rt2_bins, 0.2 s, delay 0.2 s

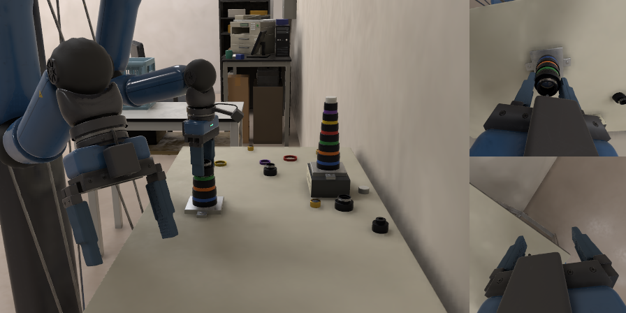R 395 -398 207, 36 -21 -91, -50 -87 0, 94. L 254 170 106, 0 0 -100, 5 100 0, 49. Base. Camera 689 -862 480, -31 90 -30, 95 32 -1

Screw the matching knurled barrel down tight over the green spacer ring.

0 128 128 128 128 128 128 0 128 128 128 128 128 152 81 128 128 128
